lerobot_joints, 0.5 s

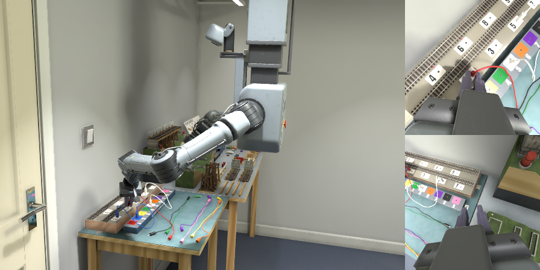R joints -1 72 -8 121 -50 -17 78, 475 -330 196, 56 33 -76, 51 -86 0, 22. L joints 54 38 -71 85 -51 -15 60, 571 122 77, 29 -44 -85, -84 -54 -2, 10. Torso joints 640. Base. Camera -160 1652 735, 24 -95 -20, -97 -25 3
{"right_j1.pos": -1.2, "right_j2.pos": 71.5, "right_j3.pos": -7.8, "right_j4.pos": 120.8, "right_j5.pos": -49.9, "right_j6.pos": -16.6, "right_j7.pos": 77.9, "right_grip.pos": 24, "left_j1.pos": 53.6, "left_j2.pos": 38.2, "left_j3.pos": -70.5, "left_j4.pos": 84.7, "left_j5.pos": -50.8, "left_j6.pos": -14.9, "left_j7.pos": 60.3, "left_grip.pos": 11, "t1.pos": 640.2, "forward.pos": 0.0, "left.pos": 0.0, "turn_left.pos": 0.0}

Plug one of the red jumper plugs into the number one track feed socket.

{"right_j1.pos": -1.3, "right_j2.pos": 71.6, "right_j3.pos": -7.7, "right_j4.pos": 120.9, "right_j5.pos": -49.9, "right_j6.pos": -16.6, "right_j7.pos": 78.0, "right_grip.pos": 24, "left_j1.pos": 53.5, "left_j2.pos": 38.0, "left_j3.pos": -70.7, "left_j4.pos": 84.4, "left_j5.pos": -50.9, "left_j6.pos": -15.3, "left_j7.pos": 60.2, "left_grip.pos": 0, "t1.pos": 639.7, "forward.pos": -0.1, "left.pos": 0.2, "turn_left.pos": 0.0}
